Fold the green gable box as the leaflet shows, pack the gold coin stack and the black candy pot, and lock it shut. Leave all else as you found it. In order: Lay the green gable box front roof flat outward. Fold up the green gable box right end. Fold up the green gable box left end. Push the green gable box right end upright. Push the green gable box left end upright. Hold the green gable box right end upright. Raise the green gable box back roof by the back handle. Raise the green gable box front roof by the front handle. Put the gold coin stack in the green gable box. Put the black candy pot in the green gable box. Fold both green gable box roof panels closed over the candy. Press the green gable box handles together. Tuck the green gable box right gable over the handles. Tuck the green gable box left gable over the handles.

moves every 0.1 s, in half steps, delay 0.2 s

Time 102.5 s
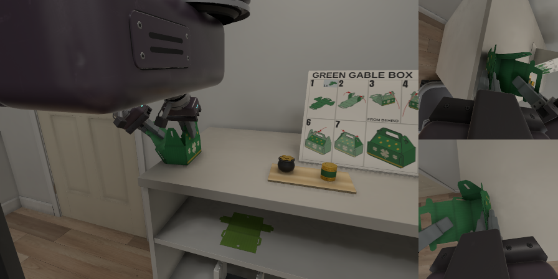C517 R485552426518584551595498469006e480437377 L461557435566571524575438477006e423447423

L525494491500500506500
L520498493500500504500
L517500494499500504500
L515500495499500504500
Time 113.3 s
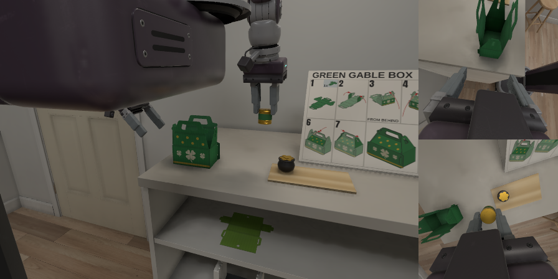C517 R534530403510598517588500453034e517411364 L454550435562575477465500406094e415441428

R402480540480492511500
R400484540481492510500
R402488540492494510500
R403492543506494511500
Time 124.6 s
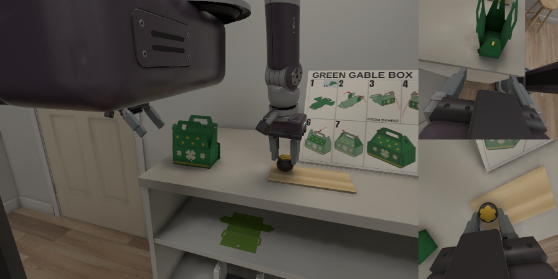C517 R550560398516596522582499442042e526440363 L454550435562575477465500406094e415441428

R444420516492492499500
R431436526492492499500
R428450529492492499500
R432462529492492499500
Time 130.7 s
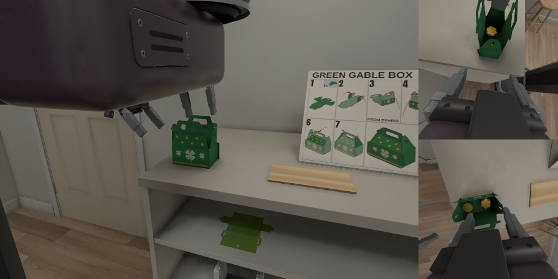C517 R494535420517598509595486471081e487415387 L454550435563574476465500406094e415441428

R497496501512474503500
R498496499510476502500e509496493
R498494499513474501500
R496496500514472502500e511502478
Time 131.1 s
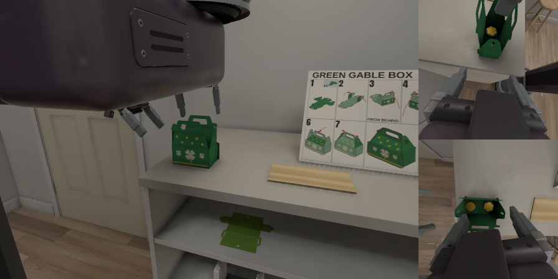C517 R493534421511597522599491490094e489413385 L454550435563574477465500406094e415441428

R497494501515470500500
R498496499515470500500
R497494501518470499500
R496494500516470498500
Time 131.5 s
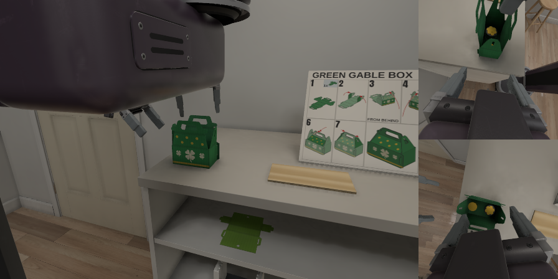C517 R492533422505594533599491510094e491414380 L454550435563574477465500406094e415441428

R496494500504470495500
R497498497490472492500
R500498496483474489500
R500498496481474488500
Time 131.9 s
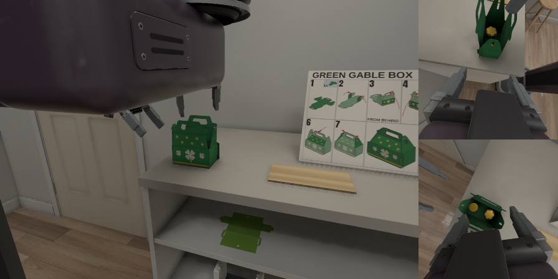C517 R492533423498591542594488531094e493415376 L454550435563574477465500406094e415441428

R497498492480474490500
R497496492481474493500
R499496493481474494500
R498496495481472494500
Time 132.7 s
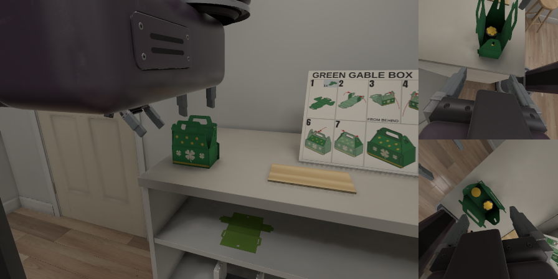C517 R491532421499599515572490568094e493415379 L454550435562574477465500406094e415441428

R498496495490472504500
R496496499498472510500
R496496500505472515500
R496494500509474516500
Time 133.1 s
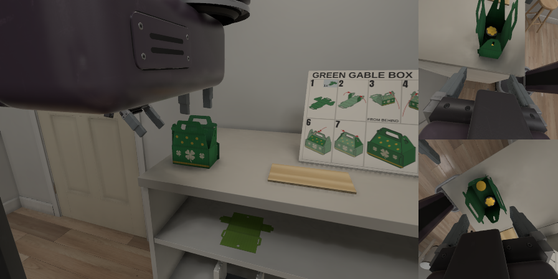C517 R490532421498600502557499582094e493416381 L454550435563574477465500406094e415441428

R496494500509478515500
R496496500508482512500
R498498499506488507500
R501498498
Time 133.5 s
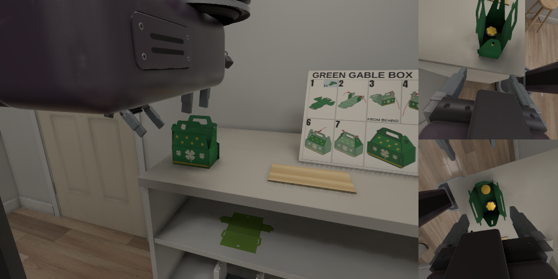C517 R489531421487599505540501592094e496416381 L454550435562574477465500406094e415441428

hold
hold
hold
R499518497 L518516492
R499538497499500502500 L538534485
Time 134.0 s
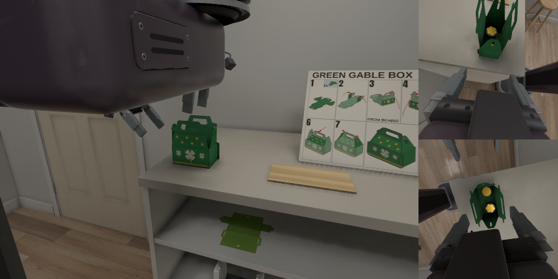C517 R489531421484599507535499594094e497416380 L454550435562574477465500406094e415441428

R501546498 L549540481
R501544498 L551534482
R501544498 L552528478
R499544497 L555524477
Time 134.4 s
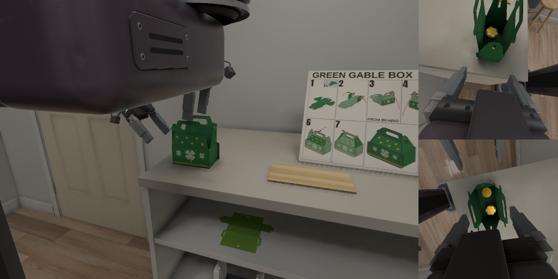C517 R489537421483598506535500594094e498421383 L460556433562574476465499406094e421446428

R500544496 L555520477
R501540498 L553518476
R501524498 L534510486
hold
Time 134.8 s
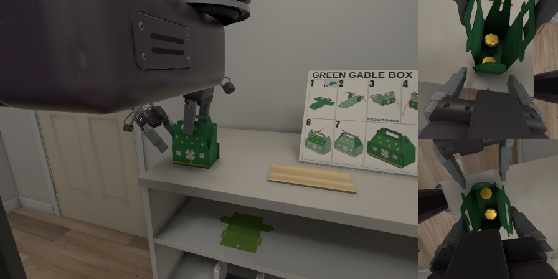C517 R489547421483598506535501594094e498429386 L472562428562575476465499406094e430451426

hold
L499498497
hold
L501498498500500500497
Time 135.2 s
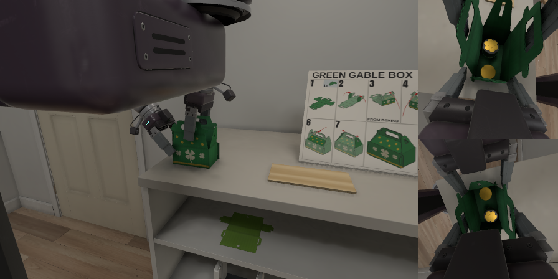C517 R489551421483598506535500594094e498432387 L476563427562575476465500406094e434453424

hold
hold
L499498497500500500497
hold
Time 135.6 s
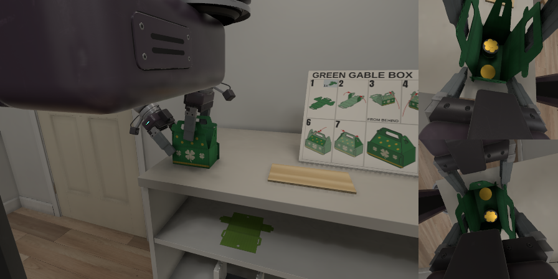C517 R489551421483598506535500594094e498432387 L476563427562574476465499406091e434453425

L501498498500500500497
hold
L501498498500500500497
hold
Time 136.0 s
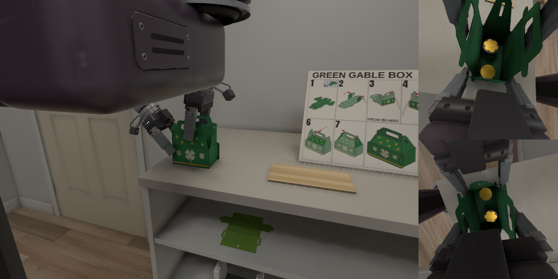C517 R489551421483598506535500594094e498432387 L476563427562574476465499406085e434453425

L499500497500500500497
hold
L499498497500500500497
hold
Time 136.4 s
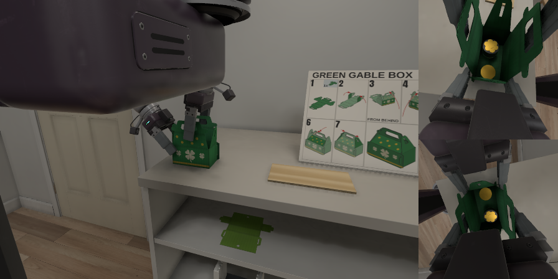C517 R489551421483598506535500594094e498432387 L476563427562574476465499406079e434453425

hold
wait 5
R498498499
hold
hold
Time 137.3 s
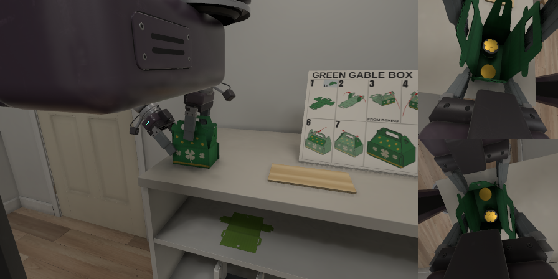C517 R489551421483598506535500594094e498432387 L476563427562574476465499406077e434453425

hold
R497500492
R494500489500500500494
hold
R500498496500500500494
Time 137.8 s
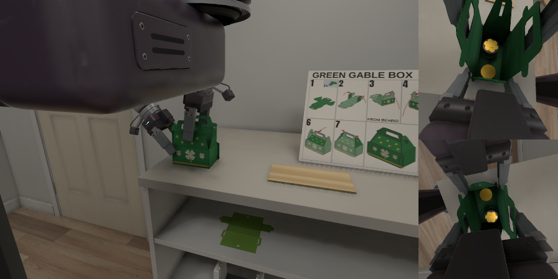C517 R488551421483598506535500594094e497432387 L476563427562574476465499406077e434453425

L501498498
R501500498500500500494
hold
R499498497500500500494
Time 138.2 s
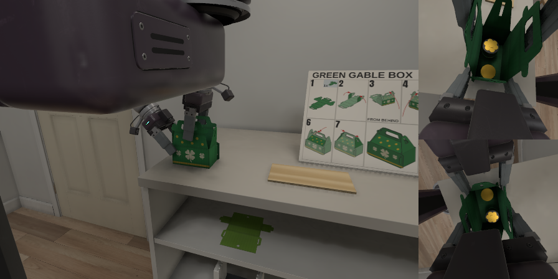C517 R488551421483598506535500594076e497431387 L476563427562574476465499406077e434453425

hold
R499498497500500500494
hold
R501498498500500500494
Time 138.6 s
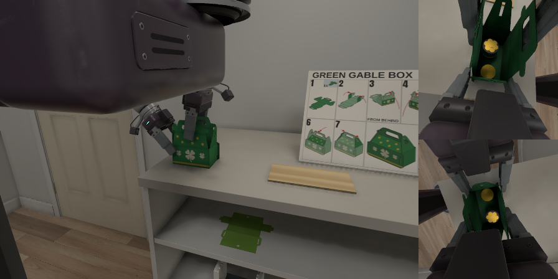C517 R488551420483598506535500594064e497432387 L476563427562574476465499406077e434453425

hold
R501498498500500500494
hold
R501498498501500498494
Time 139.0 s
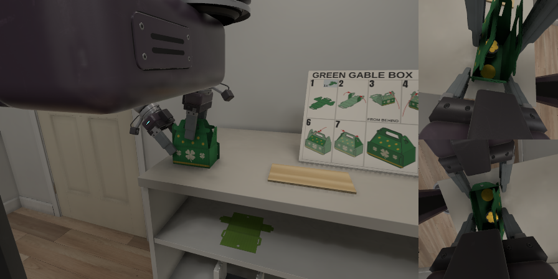C517 R488551420483598506535501594053e497432387 L476563427562574476465499406077e434453425

hold
R499498497502500501494
hold
R501498498500500500494
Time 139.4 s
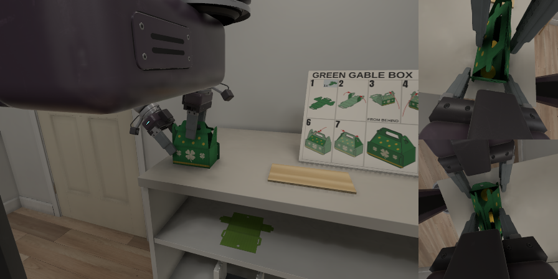C517 R488551420484599506535500594043e497431387 L476563427562574476465499406077e434453425

hold
R499500497500500500494
hold
R499500497500500500494
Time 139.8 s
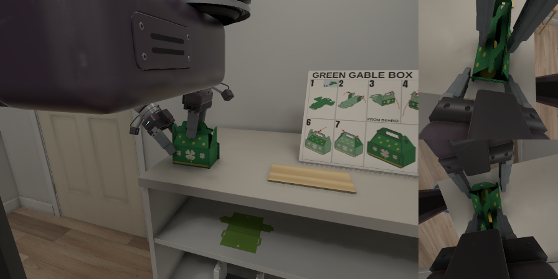C517 R488551421484598506535500594033e497431387 L476563427562574476465499406077e434453425

hold
R501500498500500500494
hold
R501500498500500500494
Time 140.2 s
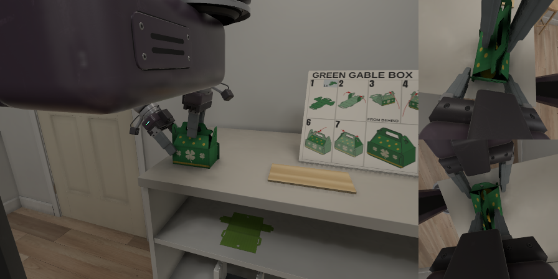C517 R488551421484598506535500594022e497431387 L476563427562574476465499406077e434453425

hold
R499500497500500500494
hold
R501500498500500500496
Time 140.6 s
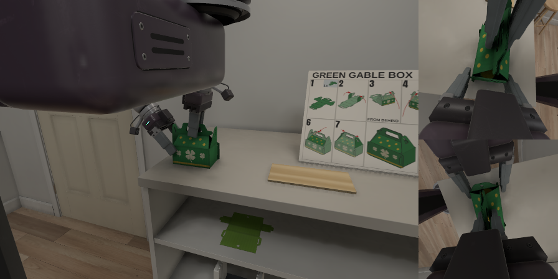C517 R488551420484598506535500594012e497431387 L476563427562574476465499406077e434453424

hold
R501500498502500501497
hold
hold
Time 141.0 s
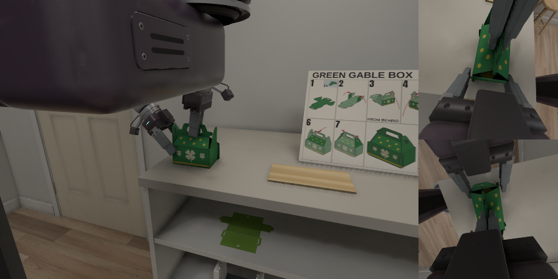C517 R488551420484598506535500594007e497431387 L476563427562574476465499406077e434453424

hold
L499498497501500498511
hold
L499498497500500500500
hold
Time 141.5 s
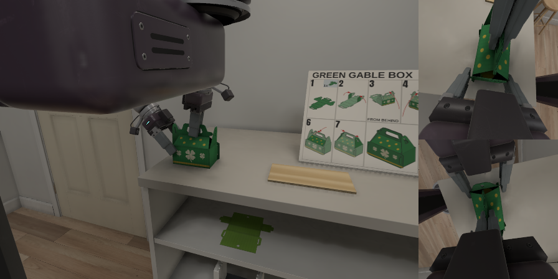C517 R488551420484598506535500594006e497431387 L476563427563574476465500406079e434453425

L491486501
L474466507
L459450511
L454444512
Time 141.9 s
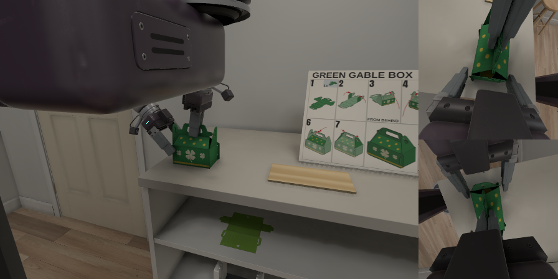C517 R488551420484598506535500594006e497431387 L475562427563574476465499406088e433452425

L467456508
L484478502
hold
hold
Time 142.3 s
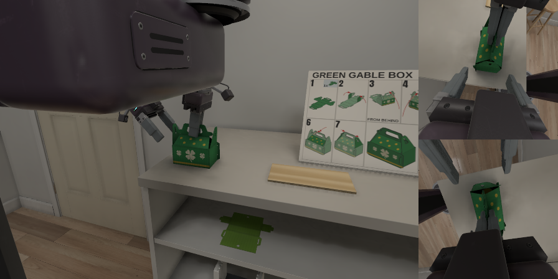C517 R488551420484599506535500594006e497431387 L467552429563574477465500406088e426442425

L501500498500500500460
L501498498500500500460
L501498498500500500460
L501498498500500500466
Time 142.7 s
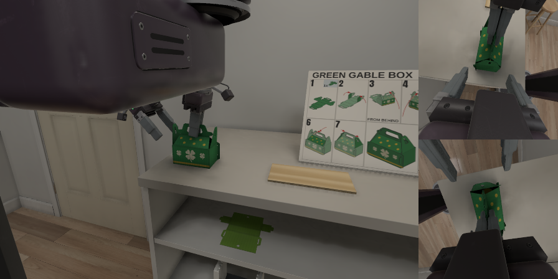C517 R488551420484598506535500594006e497431387 L466552430563574476465500406076e425442425

hold
hold
L504496495
L514490493
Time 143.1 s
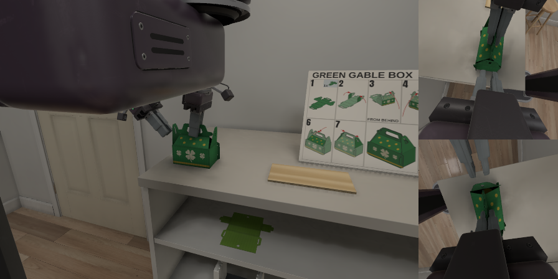C517 R488551420484598506535500594006e497431387 L467552430563574476465499406014e425442425

L522488489
L522492487
L522498489
L521498491
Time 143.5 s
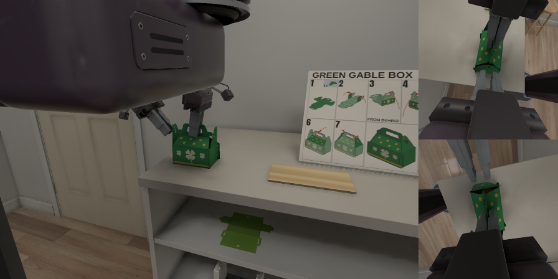C517 R488551420484599506535500594006e497431387 L469550429563574476465499406014e427441424

L516498491
L509498495
hold
hold
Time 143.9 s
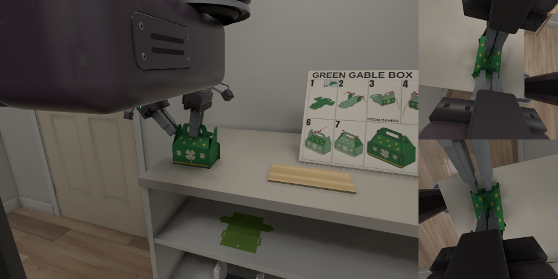C517 R488551420484598506535500594006e497431387 L473550427563574476465499406014e431440423

hold
L509498495
L516498491
L514498493
hold
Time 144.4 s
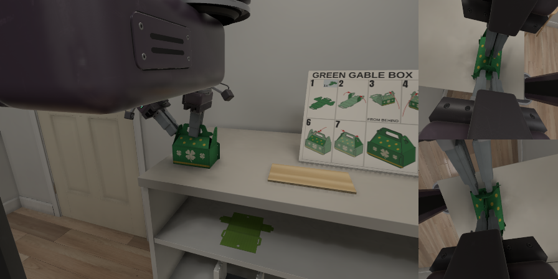C517 R488551420484599506535500594006e497431387 L474550427563574476465499406014e431440423

hold
hold
R498498499500500500514
hold
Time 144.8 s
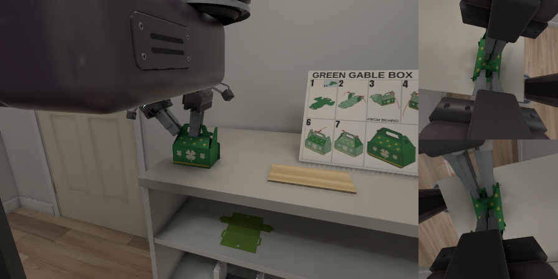C517 R488551420484599506535500594006e497431387 L476550426563574476465499406014e433440422

hold
hold
R498478499
R498440499
R516428491502500505530
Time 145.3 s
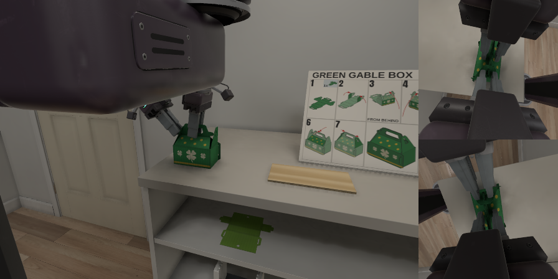C517 R488551420484599506535500594020e497431387 L476550426563574476465499406014e433440422

R547444480506500513500
R569470472506500517500
R581486470507500520500
R582498468507498520500
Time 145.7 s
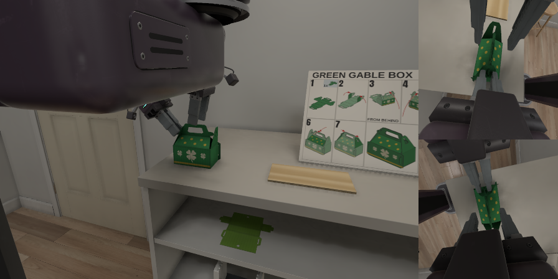C517 R492539419480598508535499594050e501422381 L476550426563574476465499406014e433440422

R580506467507498520500
R572518471508500518500
R562536475508500518500
R542548480507500516500
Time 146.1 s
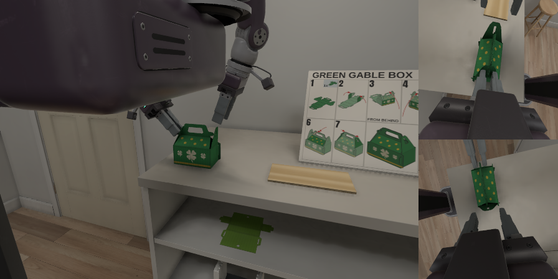C517 R509538413465593513534500594050e517424375 L476550426563574476465499406014e433440422

R516548491504500512500
R501534498501500507500
R496514499
hold
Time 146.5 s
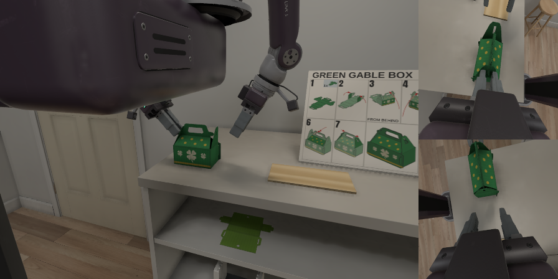C517 R518547409454587516534500594050e529435374 L476550426563574476465499406014e433440422

hold
hold
hold
R481498505500500500464
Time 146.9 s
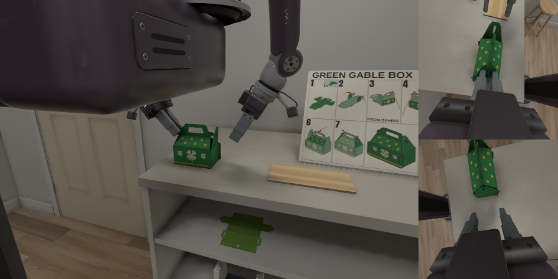C517 R518549409453587517534500594050e530437374 L476550426563574476465499406014e433440422

R462498508502502501500
R453498509
R455498510
R464498509
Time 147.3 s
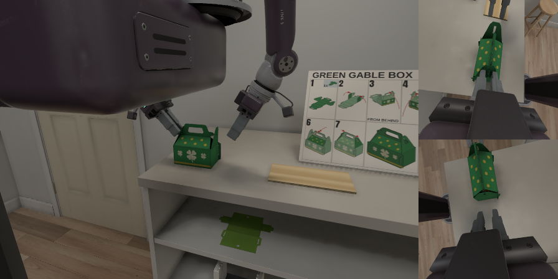C517 R514549411453587517535500594014e527437375 L476550426563574476465499406014e433440422

R473498508
R478498506
R478498506500500500500
R486498503
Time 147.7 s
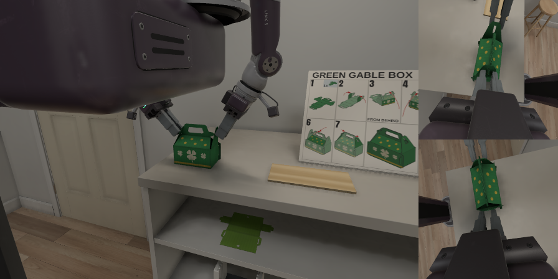C517 R507549413453587518535500594014e522436376 L476550426563574476465499406014e433440422

hold
hold
hold
R493498501
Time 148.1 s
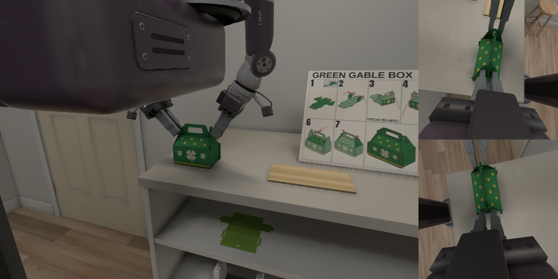C517 R504549414453587517535500594014e520436377 L476550426563574476465499406014e433440422

R488498504
R486498503
R488498502
R491500501
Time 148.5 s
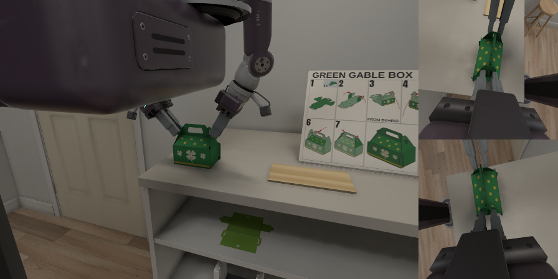C517 R502549414453587517535500594014e519436377 L476550426563574476465499406014e433440422

hold
hold
R509500493 L488500504
R524496488500500500540 L473496508500500500540
